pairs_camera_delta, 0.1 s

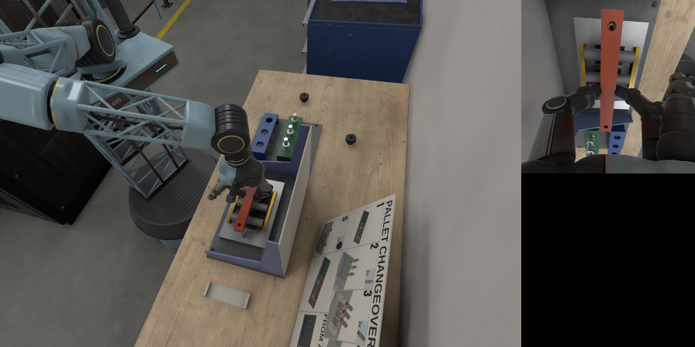R -33 61 845, 11 55 82, -95 -17 25, 19, tips 0 -23 175, 30 108 170, 0 20 177, -30 100 175. Camera 849, -11 -55 -83

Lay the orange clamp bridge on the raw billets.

position x=+0 y=-1 z=+0 rotation rx=+0.0 ry=+0.4 rz=+0.1 grip=-15 thumb thumb_x=+0 thumb_y=+21 thumb_z=-9 index index_x=+0 index_y=+1 index_z=+0 middle middle_x=+0 middle_y=-31 middle_z=-15 ring ring_x=+0 ring_y=+0 ring_z=+0
